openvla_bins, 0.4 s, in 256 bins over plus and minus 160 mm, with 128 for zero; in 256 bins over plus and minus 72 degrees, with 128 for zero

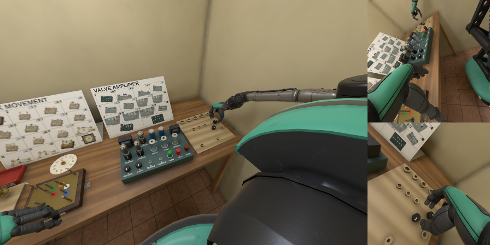R 194 -23 747, -3 74 68, -59 -56 59, 34, tips 15 22 124, 24 72 125, 6 71 125, -10 41 66, -21 39 60. L -384 299 299, -1 73 68, -62 53 -58, 96, tips 15 12 123, 21 -106 124, 4 -106 125, -13 -107 122, -28 -104 102. Base. Head -37 42. Camera 589, 1 -73 -68

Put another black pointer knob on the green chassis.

131 152 153 127 132 131 92 128 128 128 128 128 128 128 128 128 128 128 128 128 128 128 128 128 128 128 128 128 255 128 128 128 128 128 128 128 128 128 128 128 128 128 128 128 128 128 128 128 128
